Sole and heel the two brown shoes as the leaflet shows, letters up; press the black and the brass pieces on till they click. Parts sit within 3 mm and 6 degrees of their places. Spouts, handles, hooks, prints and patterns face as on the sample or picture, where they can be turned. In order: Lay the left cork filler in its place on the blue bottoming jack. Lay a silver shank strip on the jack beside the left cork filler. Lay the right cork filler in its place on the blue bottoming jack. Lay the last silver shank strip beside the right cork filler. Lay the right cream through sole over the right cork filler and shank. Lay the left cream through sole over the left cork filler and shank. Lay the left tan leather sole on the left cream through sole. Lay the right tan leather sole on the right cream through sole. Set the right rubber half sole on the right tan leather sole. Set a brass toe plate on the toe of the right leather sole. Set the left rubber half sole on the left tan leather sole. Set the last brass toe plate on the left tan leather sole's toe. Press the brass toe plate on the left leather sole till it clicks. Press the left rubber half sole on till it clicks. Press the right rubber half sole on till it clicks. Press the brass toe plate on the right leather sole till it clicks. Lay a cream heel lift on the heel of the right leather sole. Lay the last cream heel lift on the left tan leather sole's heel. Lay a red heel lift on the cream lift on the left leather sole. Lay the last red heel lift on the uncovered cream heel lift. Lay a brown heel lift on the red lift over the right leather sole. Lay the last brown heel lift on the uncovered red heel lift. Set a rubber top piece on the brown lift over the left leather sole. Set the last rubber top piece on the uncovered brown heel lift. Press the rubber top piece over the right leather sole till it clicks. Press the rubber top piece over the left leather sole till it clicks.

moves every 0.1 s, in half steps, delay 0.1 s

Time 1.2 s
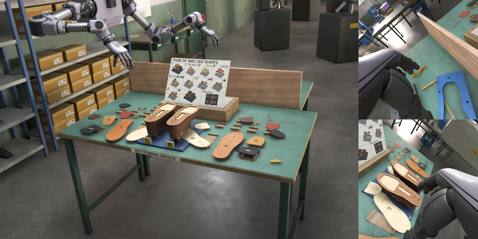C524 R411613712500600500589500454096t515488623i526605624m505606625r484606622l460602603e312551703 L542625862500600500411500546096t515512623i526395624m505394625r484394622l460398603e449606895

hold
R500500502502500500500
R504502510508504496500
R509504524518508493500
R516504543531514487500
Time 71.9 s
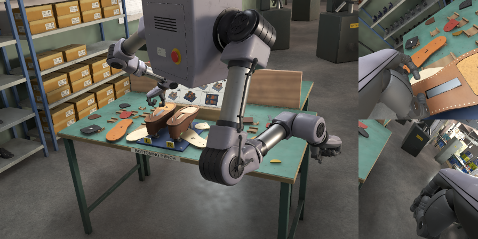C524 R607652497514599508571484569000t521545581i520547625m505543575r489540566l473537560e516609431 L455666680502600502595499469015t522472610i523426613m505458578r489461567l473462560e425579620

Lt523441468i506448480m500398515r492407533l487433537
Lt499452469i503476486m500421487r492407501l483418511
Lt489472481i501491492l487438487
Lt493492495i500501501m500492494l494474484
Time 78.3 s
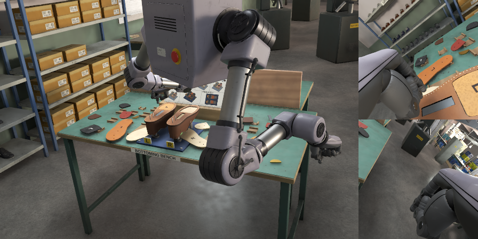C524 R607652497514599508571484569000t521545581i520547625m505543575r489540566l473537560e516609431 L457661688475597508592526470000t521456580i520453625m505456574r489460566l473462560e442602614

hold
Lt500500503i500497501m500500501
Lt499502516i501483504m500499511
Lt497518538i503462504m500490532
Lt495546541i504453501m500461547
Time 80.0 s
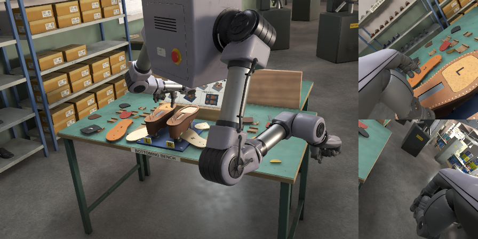C524 R607652497514599508571484569000t521545581i520547625m505543575r489540566l473537560e516610432 L471662683480597513584524452074t515498624i524409626m505409625r489460566l473462560e446609605

L602516460500544492500t500495500i500500499m500501500l500500499
L602518462500544492500t500488500i500504500m500505500r500500498l500500498
L602522462500544492500t500499500i500501500m500501500r500499500l500500499
L604524463498542492500r500500501
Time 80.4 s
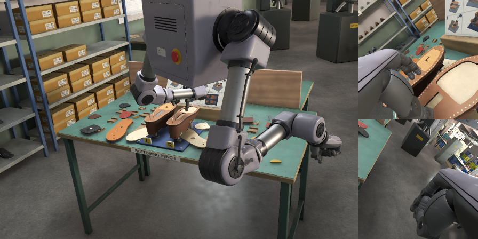C524 R607652497514599508571484569000t521545581i520547625m505543575r489540566l473537560e516610432 L493666675490598518566520428063t515490625i524412625m505412625r489460565l473462559e455618592

L604526461498542494500r500500501l500500501
L602526462498544494500
L602528462496544492500
L602530462496544492500
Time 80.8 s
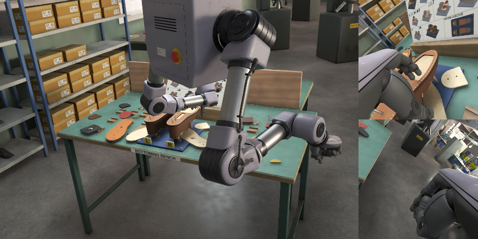C524 R607652497514599508571484569000t521545581i520547625m505543575r489540566l473537560e516610432 L513670668499598518544517412067t515494625i524412626m505412625r489460566l473462559e463623583

L604530463496544492500
L602532464494542494500t500503500i500498500m500498500
L600532464494542494500t500506500i501494500m500494500
L602532464494544494500
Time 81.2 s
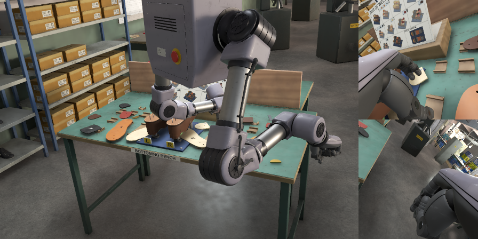C524 R607652497514599508571484569000t521545581i520547625m505543575r489540566l473537560e516610432 L536676659508599514515513402068t515495625i524412626m505412625r489460566l473462559e474625574

L600532466494542494500
L602534466494542494500
L602532464492542496500
L598532464492542496500
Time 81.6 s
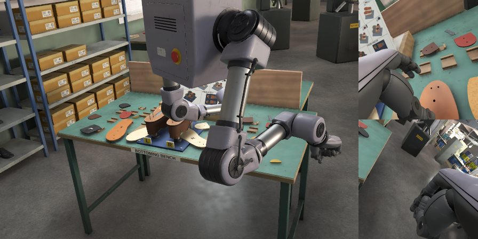C524 R607652497514599508571484569000t521545581i520547625m505543575r489540566l473537560e516610432 L558683652515599507483509402079t515500625i525406626m505406625r489460566l473462559e486626571

L587528470494538496500
L573526475494532498500
L557520480494524498500
L539512488496516498500
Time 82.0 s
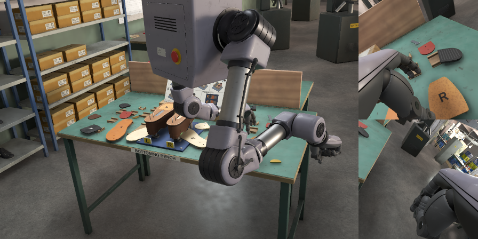C524 R607652497514599508571484569000t521545581i520547625m505543575r489540566l473537560e516609431 L579689644517598497454505411079t515500625i525406626m505406625r489460566l473462559e500623573

L518506493
hold
L500502500
hold
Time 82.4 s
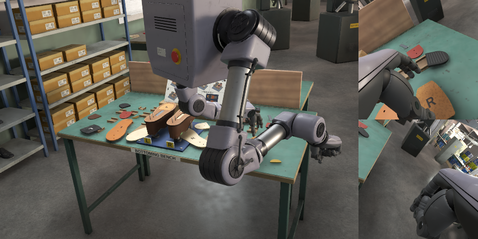C524 R607652497514599508571484569000t521545581i520547625m505543575r489540566l473537560e516609431 L583691642518598495450504414079t515500625i525406626m505406625r489460566l473462559e502623574

L500500502
L500502500
L504510498500498502500
L506520494500496504500
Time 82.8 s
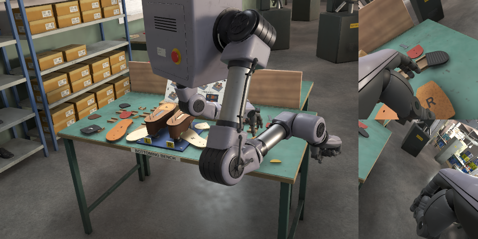C524 R607652497514599508571484569000t521545581i520547625m505543575r489540566l473537560e516609431 L583692642517598495450504413079t515500625i525406626m505406625r489460566l473462559e503623574

L510532490500494506500
L510538490500494508500
L510538492502496506500
L508536494502496502500
